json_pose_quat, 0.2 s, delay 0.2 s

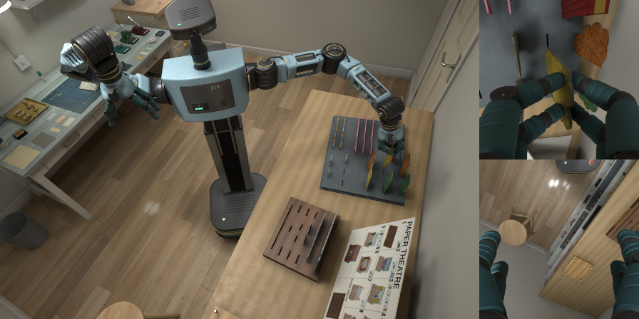R 367 -184 630, 0 0 -100, 0 100 0, 112, tips 19 -66 131, 19 66 131, -19 66 131, -19 -66 131. L 319 698 204, 10 24 -97, 39 88 26, 0, tips 19 13 131, 19 -1 127, -19 -1 127, -19 14 131. Base. Camera 998 146 1162, -61 -5 -79, 8 99 -13
{"right": {"position": [0.367, -0.184, 0.630], "rotation": [0.001, 0.000, -1.000, 0.000], "gripper": 0.112, "thumb": [0.019, -0.066, 0.131], "index": [0.019, 0.066, 0.131], "middle": [-0.019, 0.066, 0.131], "ring": [-0.019, -0.066, 0.131]}, "left": {"position": [0.319, 0.698, 0.204], "rotation": [0.025, 0.205, 0.970, 0.127], "gripper": 0.000, "thumb": [0.019, 0.013, 0.131], "index": [0.019, -0.001, 0.127], "middle": [-0.019, -0.001, 0.127], "ring": [-0.019, 0.014, 0.131]}, "base": [0.000, 0.000, 0.000]}

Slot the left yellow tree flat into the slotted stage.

{"right": {"rotation": [0.001, 0.000, -1.000, -0.001]}, "left": {"position": [0.357, 0.631, 0.284], "rotation": [0.030, 0.226, 0.966, 0.124], "gripper": 0.001, "thumb": [0.019, 0.008, 0.129], "index": [0.019, 0.003, 0.125], "middle": [-0.019, 0.004, 0.124], "ring": [-0.019, 0.008, 0.129]}, "base": [0.000, 0.000, -0.001]}
